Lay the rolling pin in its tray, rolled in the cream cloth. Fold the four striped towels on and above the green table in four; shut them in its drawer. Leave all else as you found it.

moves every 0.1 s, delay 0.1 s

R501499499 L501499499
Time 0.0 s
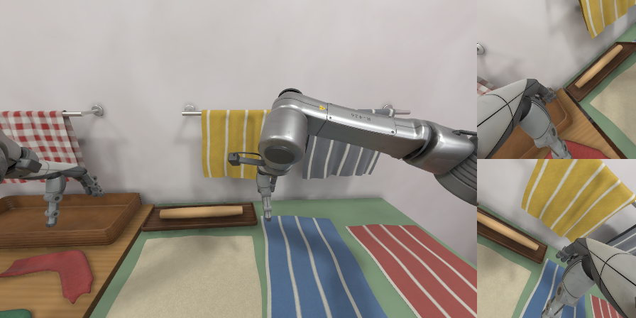C522 R516571353500600500509500600104t509490633i525612635m507613635r489613631e599529313 L395571347500600500491500400104t509510633i525388635m507387635r489387631e348572265 E505522

E498510
E494535
E489568
E485594
E484603
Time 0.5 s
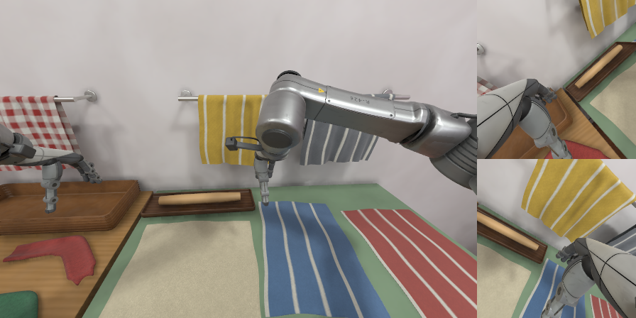C530 R512567354500600500506500600104t509490633i525612635m507613635r489613631e597525316 L391567345500600500494500400104t509510633i525388635m507387635r489387631e347568262 E503531

E486588
E491558
hold
hold
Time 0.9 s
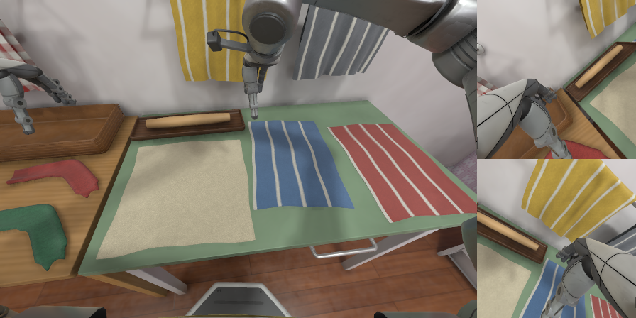C550 R505560358500600500501500600104t509490633i525612635m507613635r489613631e592518325 L385560343500600500499500400104t509510633i525388635m507387635r489387631e345561257 E500550

hold
hold
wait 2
E497498
E478491
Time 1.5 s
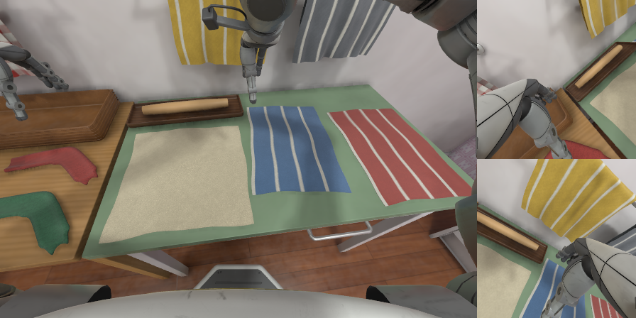C552 R505560358500600500500500600104t509490633i525612635m507613635r489613631e591518326 L385560342500600500500500400104t509510633i525388635m507387635r489387631e345561257 E500552

E448478
E415464
E392455
E389454
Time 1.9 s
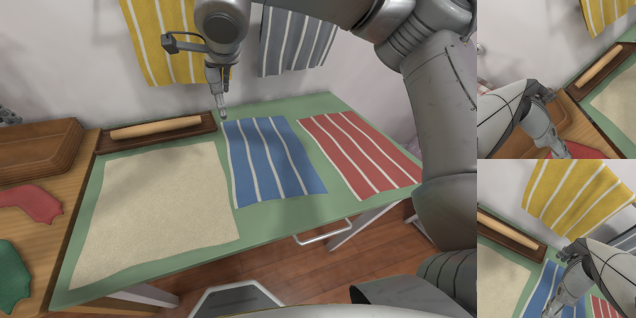C545 R470562354500600500473500596104t509490633i525612635m507613635r489613631e563520346 L359562306500600500527500404104t509510633i525388635m507387635r489387631e344563213 E484545

E408462
E441475
hold
hold
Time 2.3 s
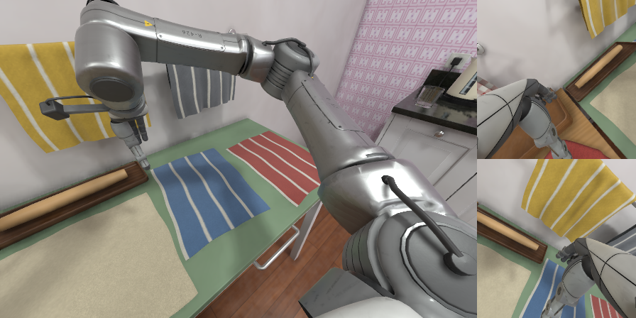C537 R433565338500600500445500583104t509490633i525612635m507613635r489613631e523523359 L342565258500600500555500417104t509510633i525388635m507387635r489387631e357566165 E466537

hold
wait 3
E497501
E481508
E451520
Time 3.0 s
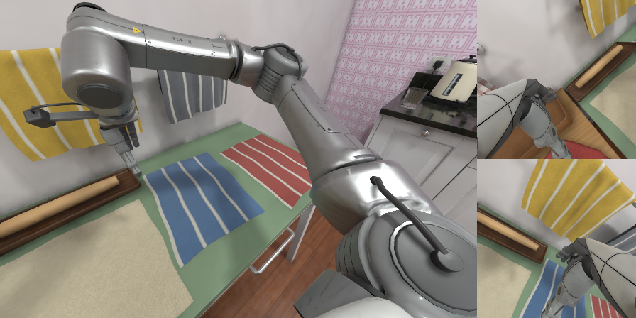C537 R431565337500600500443500582104t509490633i525612635m507613635r489613631e521523360 L342565255500600500557500418104t509510633i525388635m507387635r489387631e358566162 E465537

E416533
E385545
E366552
E363553
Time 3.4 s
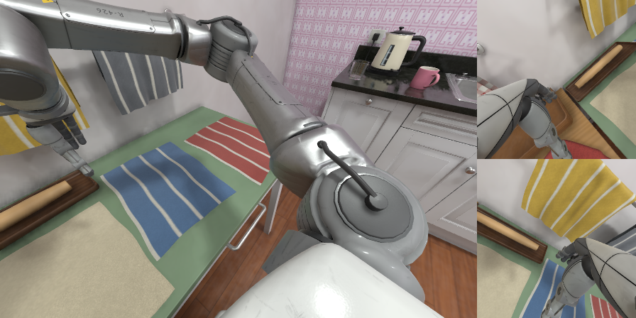C545 R399562310500600500419500559104t509490633i525612635m507613635r489613631e476520361 L342562204500600500581500441104t509510633i525388635m507387635r489387631e388563121 E446545

E377548
E405537
E442523
hold
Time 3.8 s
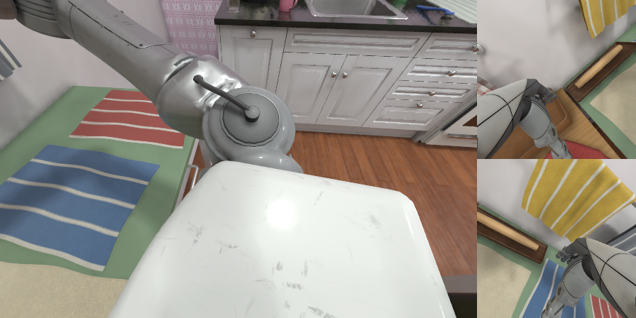C556 R373559256500600500401500513104t509490633i525612635m507613635r489613631e417517338 L373558135500600500599500487104t509510633i525388635m507387635r489387631e453559085 E418556

hold
hold
hold
hold
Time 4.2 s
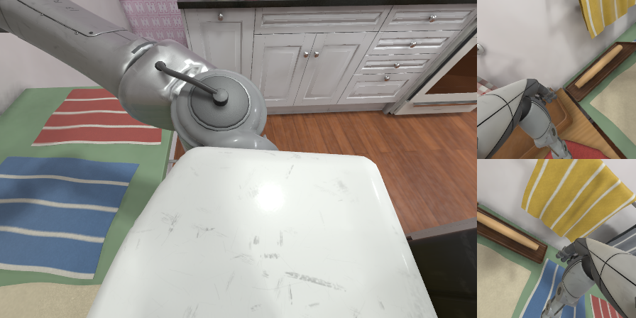C557 R372558249500600500400500507104t509490633i525612635m507613635r489613631e410516333 L379558128500600500600500493104t509510633i525388635m507387635r489387631e462559083 E414557

hold
E501500
E510500
E527500
E549500
E573500
E596500
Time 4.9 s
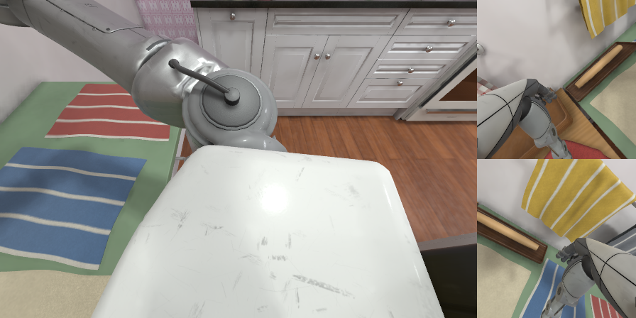C557 R375558264500600500402500519104t509490633i525612635m507613635r489613631e423516343 L368558143500600500598500481104t509510633i525388635m507387635r489387631e445559088 E421557

E618500
E637500
E655500
E669500
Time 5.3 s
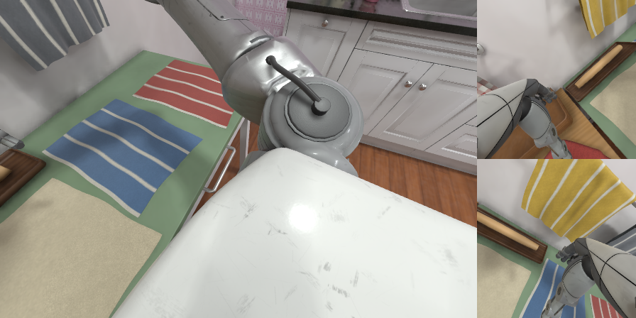C557 R403558317500600500422500562104t509490633i525612635m507613635r489613631e482516365 L341558214500600500578500438104t509510633i525388635m507387635r489387631e383559129 E449557

E681500
E688500
E693500
E694500
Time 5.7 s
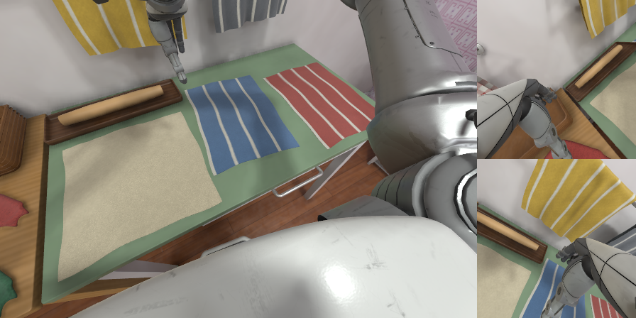C557 R485558359500600500485500599104t509490633i525612635m507613635r489613631e576516341 L369558326500600500515500401104t509510633i525388635m507387635r489387631e343559235 E491557

E691500
E684500
E674500
E661500
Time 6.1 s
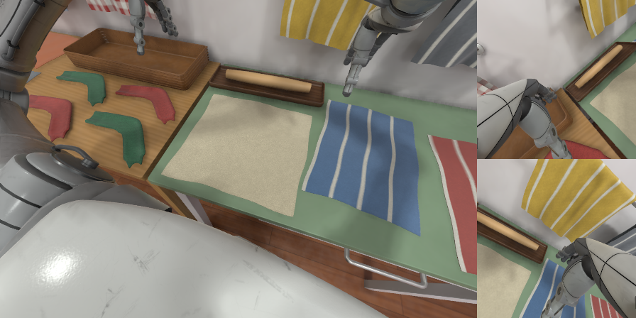C557 R579558331500600500560500580104t509490633i525612635m507613635r489613631e629516253 L473558390500600500440500420104t509510633i525388635m507387635r489387631e390559344 E537557

E645500
E627500
E606500
E583500
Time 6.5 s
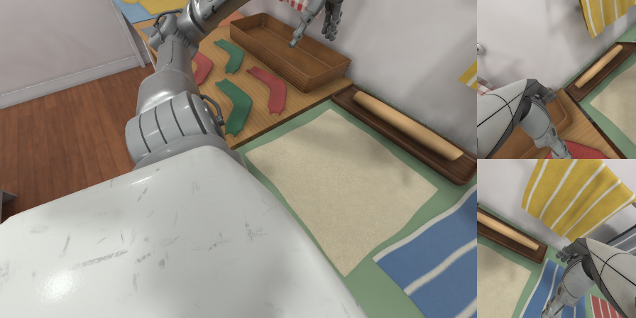C557 R620558268500600500595500532104t509490633i525612635m507613635r489613631e618516175 L566558376500600500405500468104t509510633i525388635m507387635r489387631e473559386 E571557

E557500
E533500
hold
hold
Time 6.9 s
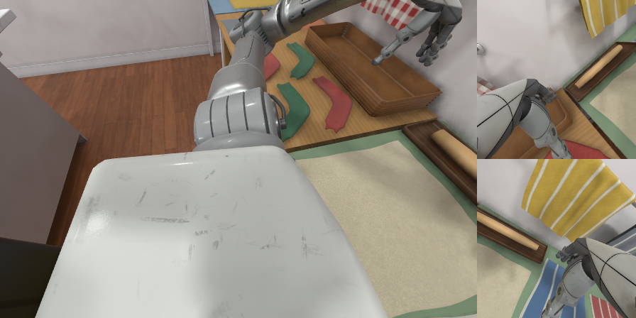C557 R625558237500600500600500508104t509490633i525612635m507613635r489613631e600516148 L599558355500600500400500492104t509510633i525388635m507387635r489387631e510559387 E585557

hold
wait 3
E498500
E484498
E459495
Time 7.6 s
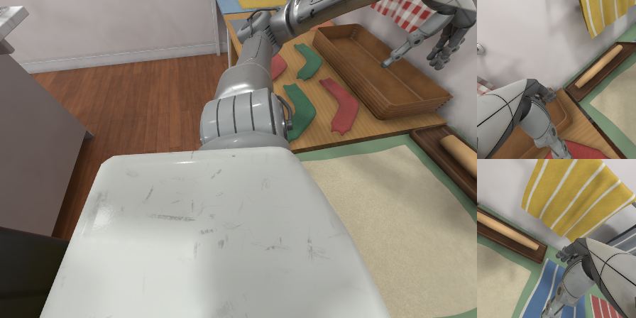C557 R625558236500600500600500508104t509490633i525612635m507613635r489613631e599516147 L600558355500600500400500492104t509510633i525388635m507387635r489387631e511559387 E586557

E427490
E395486
E368482
E348480
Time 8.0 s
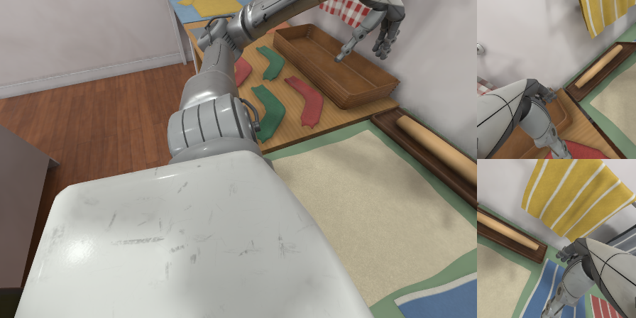C555 R618559272500600500593500536104t509490633i525612635m507613635r489613631e620517180 L560559379500600500407500464104t509510633i525388635m507387635r489387631e466560384 E569555

E336478
E334478
E341479
E359481
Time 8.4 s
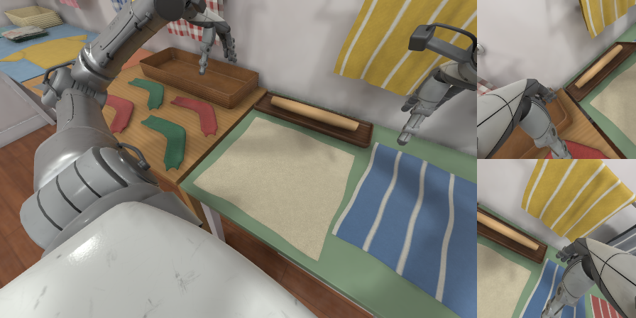C550 R568560337500600500551500586104t509490633i525612635m507613635r489613631e627518265 L456560384500600500449500414104t509510633i525388635m507387635r489387631e379561330 E530550

E384484
E416488
E450493
hold
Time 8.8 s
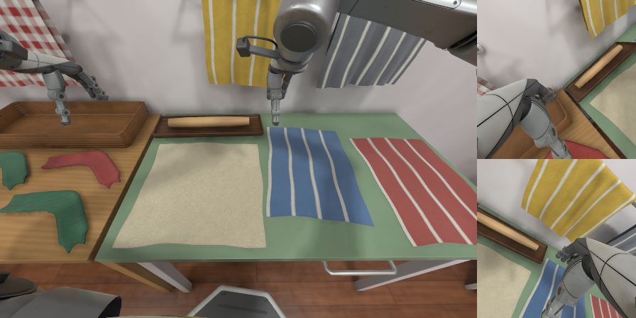C546 R511562357500600500505500600104t509490633i525612635m507613635r489613631e596520320 L391561347500600500495500400104t509510633i525388635m507387635r489387631e347563264 E503546

hold
hold
hold
hold
hold
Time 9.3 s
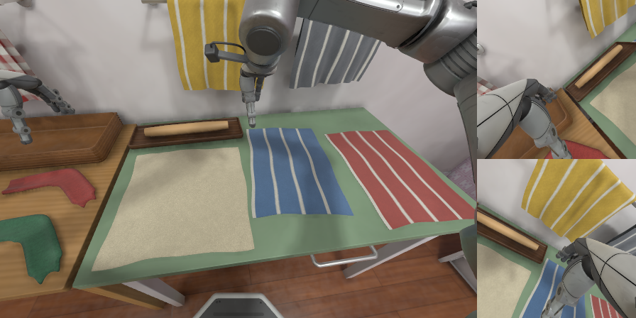C546 R505562357500600500500500600104t509490633i525612635m507613635r489613631e592520325 L385562341500600500500500400104t509510633i525388635m507387635r489387631e345563255 E500546

B499501501
B493506504
B481515510
B469525516
B459532521
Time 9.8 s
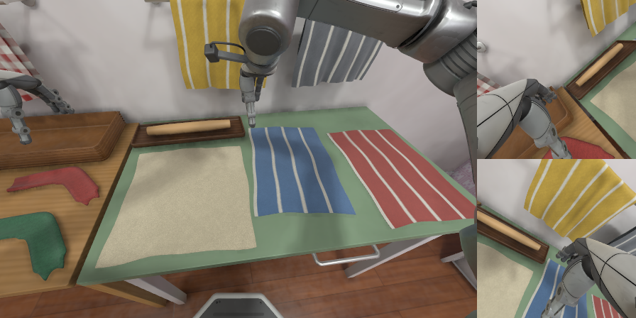C546 R504562356500600499500501600104t509490633i525612635m507613635r489613631e588519322 L384561340500600499500499400104t509510633i525388635m507387635r489387631e342563250 E500546

B454536524
B452537525
B456535524
B463529520
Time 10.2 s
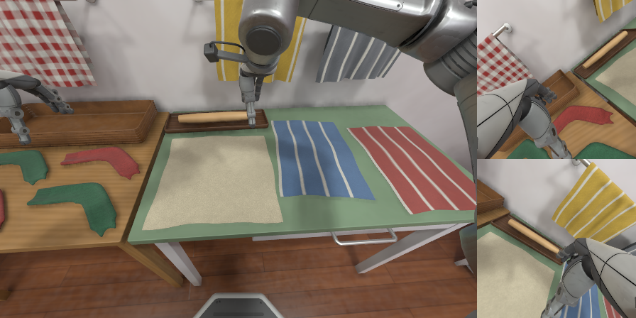C546 R505562357500600500500500600104t509490633i525612635m507613635r489613631e589520324 L385562341501600500500500400104t509510633i525388635m507387635r489387631e344563252 E500546

B474520514
B486511508
L504498501
hold
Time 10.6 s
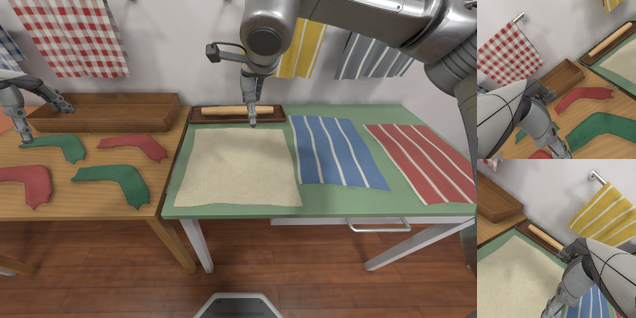C545 R505562358500600500500500600104t509490633i525612635m507613635r489613631e593520326 L385562342501600500500500400104t509510633i525388635m507387635r489387631e346562257 E500546

hold
hold
hold
hold
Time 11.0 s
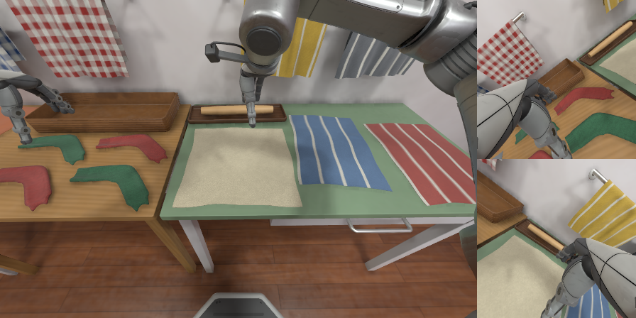C546 R505562357500600500500500600104t509490633i525612635m507613635r489613631e591520325 L385561341500600500500500400104t509510633i525388635m507387635r489387631e345563255 E500546

hold
hold
hold
hold
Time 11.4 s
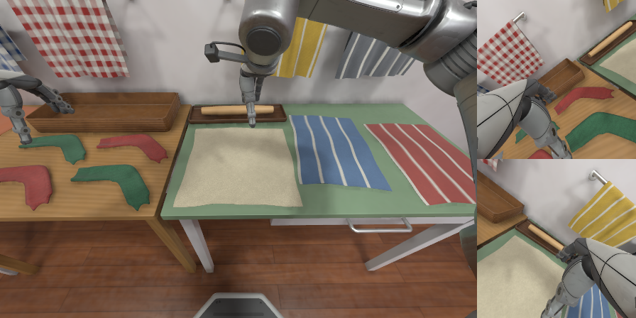C546 R505562357500600500500500600104t509490633i525612635m507613635r489613631e591520325 L385561341500600500500500400104t509510633i525388635m507387635r489387631e345563255 E500546

hold
R501495499e499497501 L501495499e500496501
R501489499e499491501 L501488499e500489501
R501482499e499483501 L501481499e500482501
R501477498e499479500 L501476498e500477501
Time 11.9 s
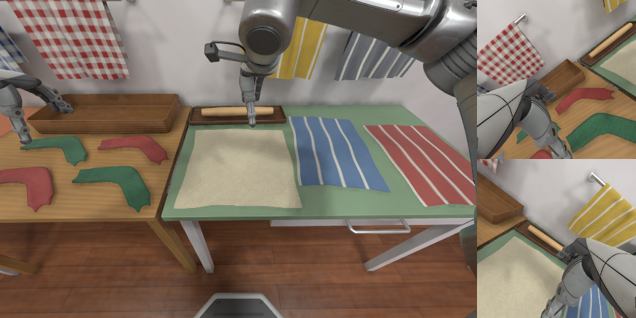C546 R505562357500600500500500600104t509490633i525612635m507613635r489613631e591520325 L385561341500600500500500400104t509510633i525388635m507387635r489387631e345562255 E500546

R501471499e499476500 L501471498e500474502
R501472499e499477500 L501472499e500474503
R501476499e499479501 L501476499e500477502
R501479499e499480501 L501479499e500479501
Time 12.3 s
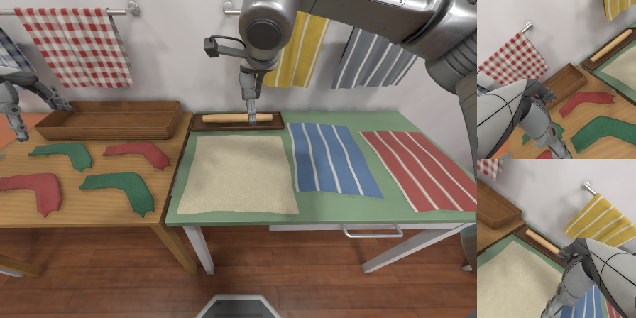C546 R505560357500600500500500600104t509490633i525612635m507613635r489613631e591519325 L385560341500600500500500400104t509510633i525388635m507387635r489387631e345561256 E500546

R501478499e499479501 L501478499e500479501
R501475499e499478500 L501475499e500476502
R502479499e500481501 L501478498e500479501
R502478499e499480501 L501477498e500479501
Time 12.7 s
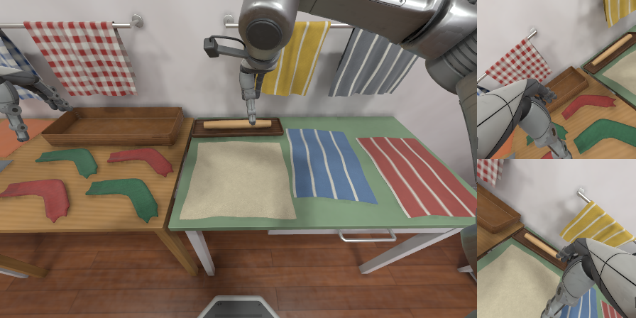C546 R505560357500600500500500600104t509490633i525612635m507613635r489613631e591519324 L385559341500600500500500400104t509510633i525388635m507387635r489387631e345561256 E500546

R501478499e499479501 L501478499e500479501
R501477499e499479501 L501477499e500478501
R501477499e499479501 L501477499e500477501
R501476499e499478501 L501476499e500477501
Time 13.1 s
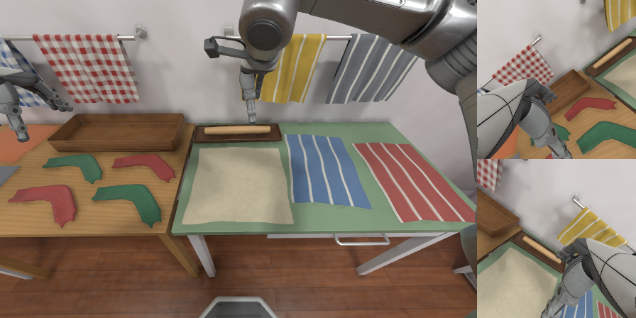C546 R505560357500600500500500600104t509490633i525612635m507613635r489613631e592519324 L385560341500600500500500400104t509510633i525388635m507387635r489387631e345561255 E500546

R501478498e499478501 L501477498e500478501
R501482498e499481501 L501481498e500481500
R501488499e500487501 L502487499e500487500
L502494499
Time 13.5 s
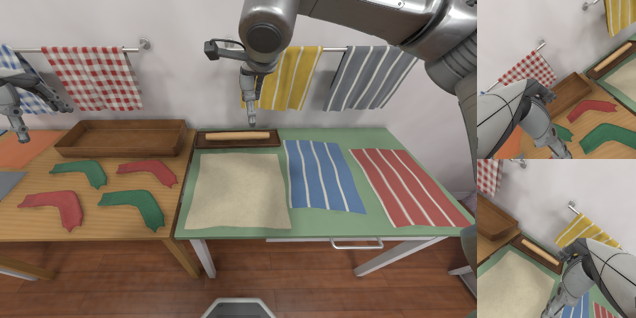C546 R505561357500600500500500600104t509490633i525612635m507613635r489613631e592519325 L385561341500600500500500400104t509510633i525388635m507387635r489387631e345562255 E500546

hold
hold
hold
hold
hold
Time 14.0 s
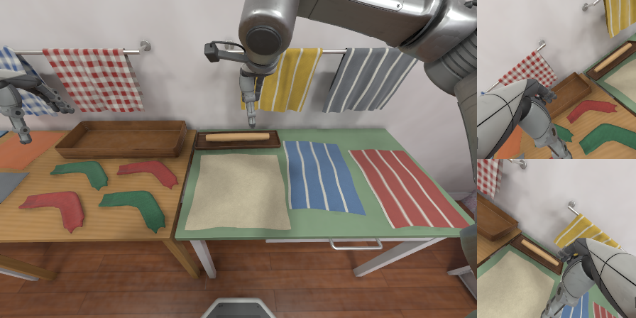C546 R505562357500600500500500600104t509490633i525612635m507613635r489613631e592520325 L385561341500600500500500400104t509510633i525388635m507387635r489387631e345562255 E500546

hold
R502501499500500502500
R502503500499501503500
R503506500498502505500
R503507500498502506500
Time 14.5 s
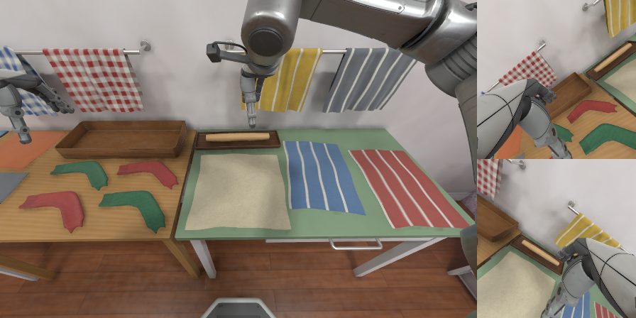C546 R505563357498600499501501600104t509490633i525612635m507613635r489613631e593521324 L385561341500600500500500400104t509510633i525388635m507387635r489387631e345562255 E500546

R504509501498502508500e510520501
R505511501498503510500
R505514502497504511500
R506515502497505512500e516527497
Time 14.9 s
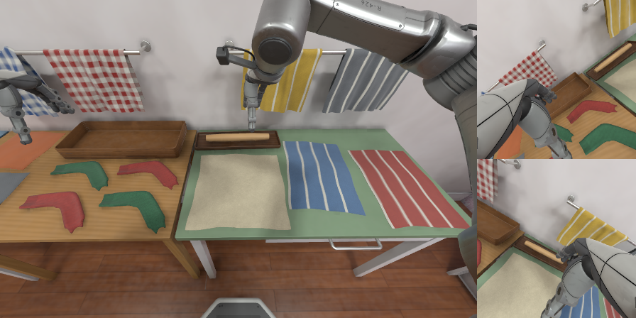C546 R506568358485599496504505600104t509490633i525612635m507613635r489613631e599530324 L385562341500600500500500400104t509510633i525388635m507387635r489387631e345563255 E500546

R507516502496506514500e519532495
R509517501496507515500e523534492
R511518501496507516500e524534489
R513519501495508517500e526536487
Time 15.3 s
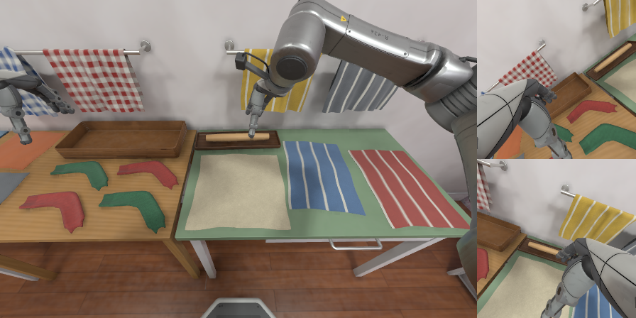C546 R507574359466594493511512599104t509490633i525612635m507613635r489613631e607542321 L385562341500600500500500400104t509510633i525388635m507387635r489387631e345563255 E500546

R515520501495509518500e525539483
R518519501495511518500e528538479
R520519500495512519500e528537475
R522519499495513519500e528536471
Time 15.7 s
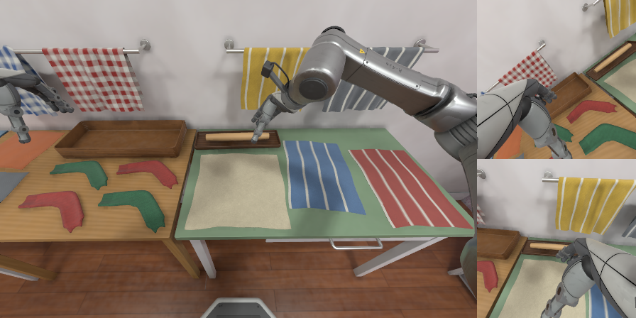C546 R512581360443582493520522595104t509490633i525612635m507613635r489613631e619557312 L385561341500600500500500400104t509510633i525388635m507387635r489387631e345562255 E500546

R525521497495513519500e528537467
R528520497495514519500e528535463
R530519495495515519500e528532459
R532519493495516519500e527529455
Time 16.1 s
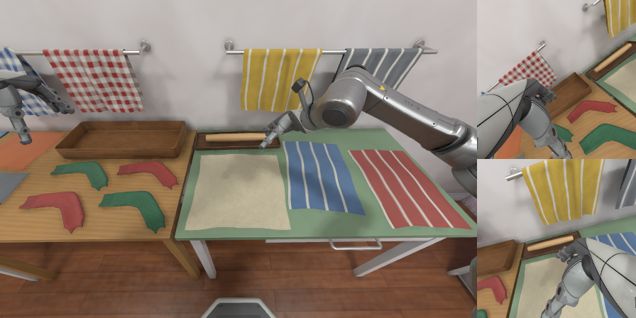C546 R521589360423563501530536588104t509490633i525612635m507613635r489613631e630571297 L384561341500600500500500400104t509510633i525388635m507387635r489387631e345563255 E500546

R534518491496516518500e526526452
R536517488496516517500e525522449
R537516485496516517500e523516447
R537515483496515516500e521511446
